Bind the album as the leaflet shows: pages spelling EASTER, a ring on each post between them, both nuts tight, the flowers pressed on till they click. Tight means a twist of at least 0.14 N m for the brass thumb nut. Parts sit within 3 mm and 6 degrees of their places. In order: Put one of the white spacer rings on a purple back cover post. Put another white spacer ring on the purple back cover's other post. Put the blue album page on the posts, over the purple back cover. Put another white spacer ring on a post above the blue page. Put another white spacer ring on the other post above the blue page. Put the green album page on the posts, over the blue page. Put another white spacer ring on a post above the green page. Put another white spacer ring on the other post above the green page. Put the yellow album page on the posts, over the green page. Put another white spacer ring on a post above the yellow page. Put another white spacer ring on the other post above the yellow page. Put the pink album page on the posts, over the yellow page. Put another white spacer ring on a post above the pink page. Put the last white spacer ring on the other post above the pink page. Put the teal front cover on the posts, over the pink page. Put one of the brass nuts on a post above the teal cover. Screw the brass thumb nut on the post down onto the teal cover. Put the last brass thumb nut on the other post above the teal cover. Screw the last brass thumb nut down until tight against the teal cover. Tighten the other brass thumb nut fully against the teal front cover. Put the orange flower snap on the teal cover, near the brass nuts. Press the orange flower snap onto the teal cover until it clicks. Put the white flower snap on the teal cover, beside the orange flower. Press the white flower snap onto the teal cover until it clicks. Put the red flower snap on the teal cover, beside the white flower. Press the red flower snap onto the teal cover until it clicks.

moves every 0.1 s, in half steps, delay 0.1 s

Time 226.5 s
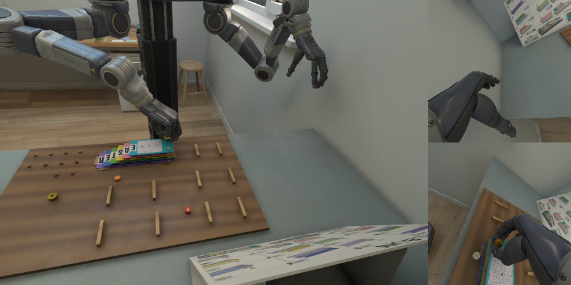C538 R474611392499600500600501492014t515533624i524560625m507563625r491540563l479539557e374542401 L587571435503600497444504583096t515512623i521394624m504394625r487393622l472396602e571586499

R497500503500556500500t501511497m499493497l500500498
R497502503500562500500i498493498r500500497l500500498
R498500500498570500500l500500498e517554486
R498498500498578500500
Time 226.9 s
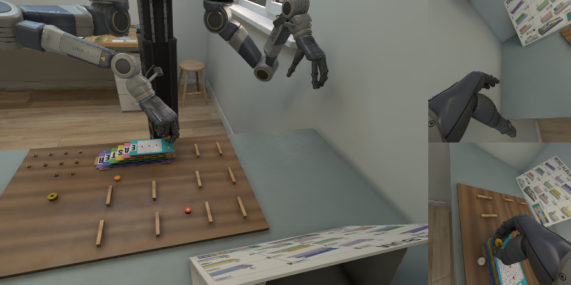C538 R475611393500600500586500449013t515534624i524560625m506563625r491540560l479540554e375539400 L587571435503600497444504583096t515512623i521394624m504394625r487393622l472396602e570585500

R498498498500588500500r499501498l500501498e563560468
R500498498500598500500
R498500500498602500500t500508497i499493498m500494498e612552460
R498500500498596502500t500510497m500494498r500501499l500501499
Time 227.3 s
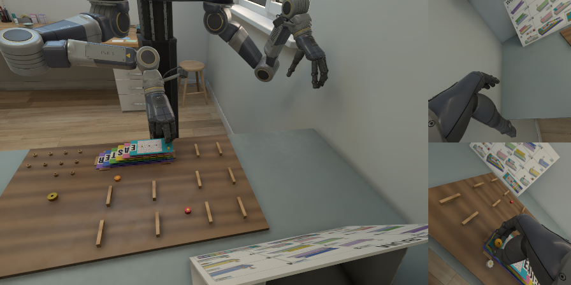C538 R475611392501600500535500406014t516533624i524560625m506563625r490541557l479541552e387552394 L587571435503600497444504583096t515512623i521394624m504394625r487393622l472396602e571585499

R496498501500580502500e597528484
R497498503500560502500t500506498i499497499m500497499e570494485
R497498503498532502500t500502500i500499500m500499500l500499500e543478489
Rt500499500i500501500m500501500r500499501e517480494
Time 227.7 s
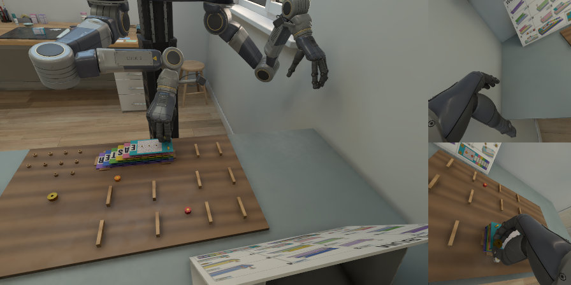C538 R475611392500600500482500402014t515532624i524560625m506563625r490542557l478542551e407557389 L587571435503600497444504583096t515512623i521394624m504394625r487393622l472396602e571586499

R494500501500502500500t500498500i500503500m500502500
R496500501t500497500i499504500m500504500
Rt500497500m500503500
hold
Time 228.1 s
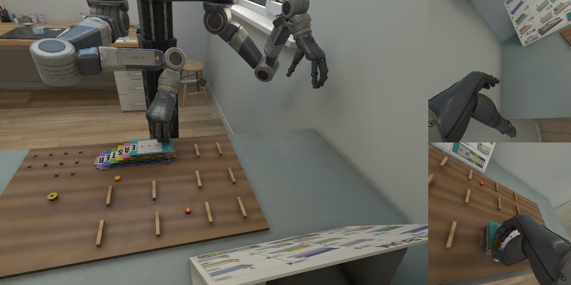C538 R475611392500600500480500402021t515530624i524564626m506566625r490540558l478541552e409555388 L587571435503600497444504583096t515512623i521394624m504394625r487393622l472396602e571586499

Ri500503500r500500501l501500501
Rt500499500r500500504l500500503
Rt500499500r500499504l500499503e496508501
Rm501501500r500498503l501499505e495526505
Rt500499501r500500502l501499504e496540509
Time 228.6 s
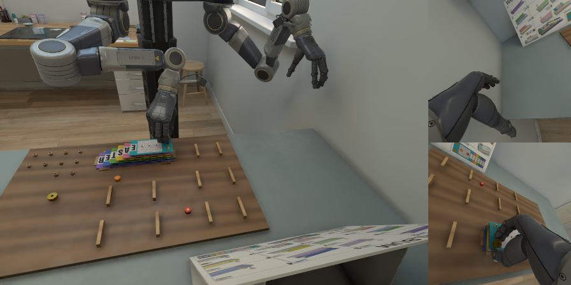C538 R475611392500600500480500402024t515528624i524567626m506567625r490540561l478540554e409556388 L587571435503600497444504583096t515512623i521394624m504394625r487393622l472396602e571586499

R498498500500496500500r500500502l501500504
R498498500500490500500t500499500r500500502l500500502
R496500501500478500500r500500502l500500502
R496500501500460500500e455474501
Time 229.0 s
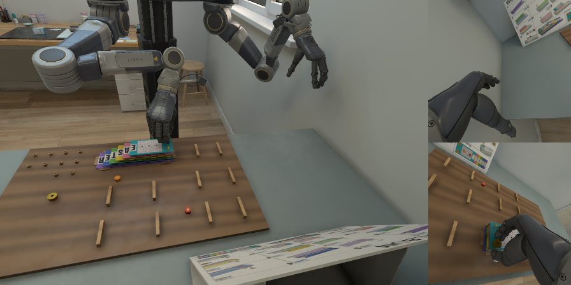C538 R475611392500600500484500401026t515527625i524567626m507567625r490539564l479539559e408560389 L587571435503600497444504583096t515512623i521394624m504394625r487393622l472396602e571586499

R496500501500440500500r500501501
R496498501500420498500r500501501
R497498503502404498500
R497498503500398500500r500500501
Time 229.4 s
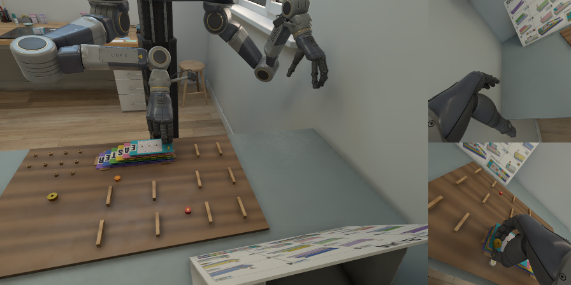C538 R475611392499600500527500404026t515526624i524567626m507567625r490540565l479539560e393554392 L587571435503600497444504583096t515512623i521394624m504394625r487393622l472396602e571586499

R498500500500404500500e420444537
R498498500502418498500
R498498500502428498500
R500498500502434498500
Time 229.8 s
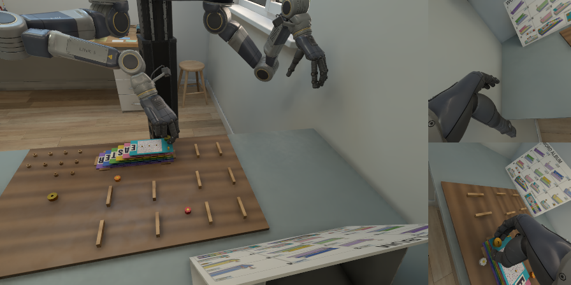C538 R474611393499600500583501444026t515526624i524567626m507567625r490540566l479539560e376543399 L587571435503600497444504583096t515512623i521394624m504394625r487393622l472396602e570585499

R500498498502440498500
R499498496500444498500
R500498498500444498500e494556501
R500498500500434500500e496608501
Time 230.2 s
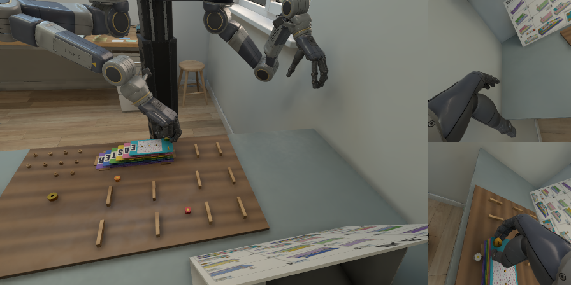C538 R474611392499600500599501487026t515526624i524567626m507567625r490540566l479539560e375534400 L587571435503600497444504583096t515512623i521394624m504394625r487393622l472396602e570585499

R498498502500420500500
R500498502500418500500
R502498500500428500500
R500500502500448500500t500504500i500494500m500495500
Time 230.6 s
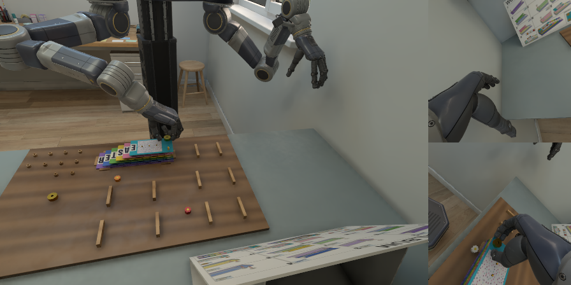C538 R474611392500600500591500541026t515526624i524567626m507567625r490540566l479539560e378552399 L587571435503600497444504583096t515512623i521394624m504394625r487393622l472396602e571586499

R498500502500474500500
Rt500504500i500494500m500495500
Rt500504500i500498500m500495500
R498500500500512500500m500500499
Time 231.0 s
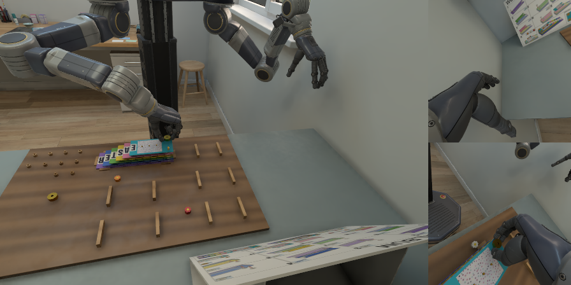C538 R474611392500600500579500562018t515530624i524563626m507563626r490540566l479539560e383555396 L587571435503600497444504583096t515512623i521394624m504394625r487393622l472396602e571586499

R498500500500536500500t500504500i500500499m500500499e474488512
R496500501500558500500t500503499i499495499m499496499l500500499
R497498503498572500500t501507498i499493498m499493498r500500498l500500497
R498498502498578500500t502509497i499491498m499492498r500500497l501500497e470440514
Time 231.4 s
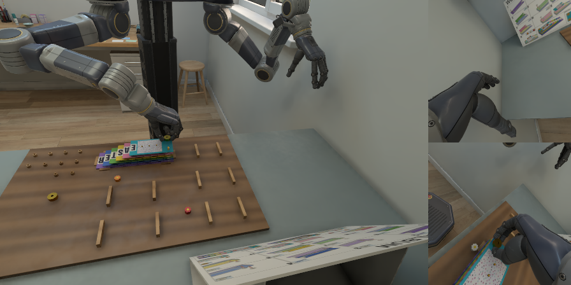C538 R474611392500600500594500534016t515532624i524562626m506563626r490540566l479539559e376551400 L587571435503600497444504583096t515512623i521394624m504394625r487393622l472396602e571586499

R498500500500572500500t502511497m500491497
R498500498500562498500t502511496i499493498m500490496r500500497l501501498e498434502
R496500501498558498500r500500497l500500498
R496500501498558500500t501511496l500500498
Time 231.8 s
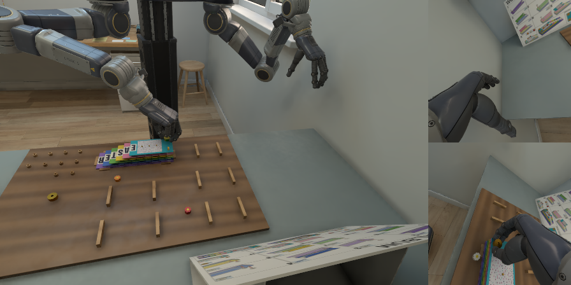C538 R475611392500600500599500489013t516533624i524560625m506562626r490540563l479540557e374540401 L587571435503600497444504583096t515512623i521394624m504394625r487393622l472396602e571586499

R496500501500560500500t500511497r500500497l500500498
R496500501500564500500l500501498
R498500500500570500500
R498500500498584502500r500501498l500501498e556562468
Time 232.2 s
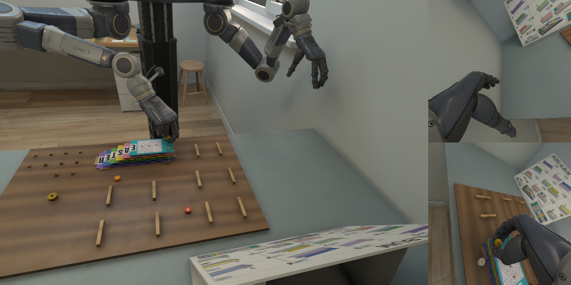C538 R475611393500600500585500447013t516533624i524560626m506562626r491540559l479540554e375541400 L587571435503600497444504583096t515512623i521394624m504394625r487393622l472396602e571586499

R498498500498598502500e591558458
R498500500498604500500e612550458
R498500500498602500500r499501499l500501499
R498498500498586502500t500509497i498494498m499492497r499501499e604540480
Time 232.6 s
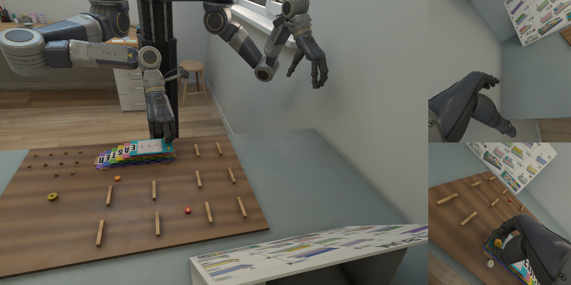C538 R475611392501600500531500405013t516533624i524560625m507562626r491541558l479541552e392553392 L587571435503600497444504583096t515512623i521394624m504394625r487393622l472396602e571586499

R497498503500566502500t500506498i499497499m500495498e579504485
R497498503500538500500t500502500i500499500m500498500r501500500e545478488
R496498501500510500500t501500500i501501500m500501500r501499501l500499501e517472494
R496500501500478502500t500499500i500502500m500502500e485458495
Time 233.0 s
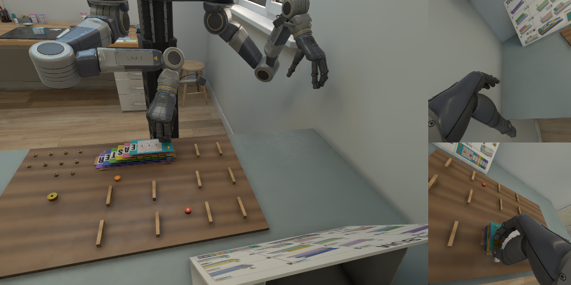C538 R475611392501600500481500402014t515532624i524560625m507562626r490541557l478542551e408556388 L587571435503600497444504583096t515512623i521394624m504394625r487393622l472396602e571586499

R496500501500448502500t500497500i500504500m500503500
R494500501500422500500t500496500i500504500m500504500
R494498501500404500500t499495500i500506500r500499502l501499502
R496498501500396500500t500498500i499504500r499501505l501499504
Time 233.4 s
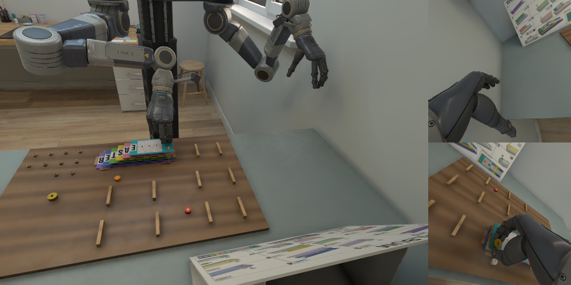C538 R475611392499600500515500401021t516529624i525564626m506565626r491540558l478541552e399548389 L587571435503600497444504583096t515512623i521394624m504394625r487393622l472396602e570586499

R498498502500396498500m500501499r499501505l500499503e397444544
R498498502502412498500r499500503
R498498500502430498500r500499503l500500502
R500498500500440498500r500500502
